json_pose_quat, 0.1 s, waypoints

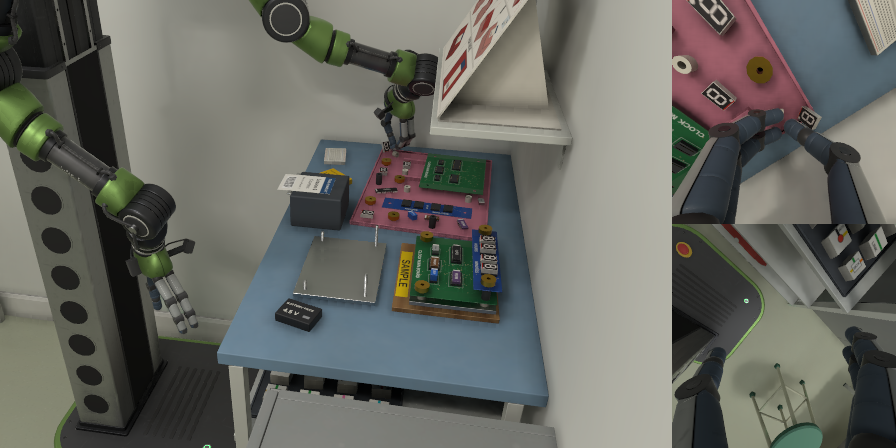R 146 -204 723, 26 -13 -96, 70 -65 28, 126, tips 0 -75 146, 12 74 147, -12 74 147. L 526 421 846, -5 17 -98, -73 67 15, 1, tips 0 9 144, 12 -9 146, -12 -9 146. Base. Camera 598 -1119 1503, -12 85 -51, 99 15 2
{"right": {"position": [0.146, -0.204, 0.723], "rotation": [0.114, 0.904, 0.401, 0.092], "gripper": 0.126, "thumb": [0.000, -0.075, 0.146], "index": [0.012, 0.074, 0.147], "middle": [-0.012, 0.074, 0.147]}, "left": {"position": [0.526, 0.421, 0.846], "rotation": [0.014, -0.396, 0.914, 0.089], "gripper": 0.001, "thumb": [0.000, 0.009, 0.144], "index": [0.012, -0.009, 0.146], "middle": [-0.012, -0.009, 0.146]}, "base": [0.000, 0.000, 0.000]}

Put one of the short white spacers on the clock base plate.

{"right": {"position": [0.146, -0.205, 0.723]}, "left": {"position": [0.522, 0.423, 0.833], "rotation": [-0.013, -0.385, 0.922, 0.043], "gripper": 0.007, "thumb": [0.000, 0.013, 0.146], "index": [0.012, -0.012, 0.147], "middle": [-0.012, -0.012, 0.147]}, "base": [-0.001, 0.000, 0.000]}
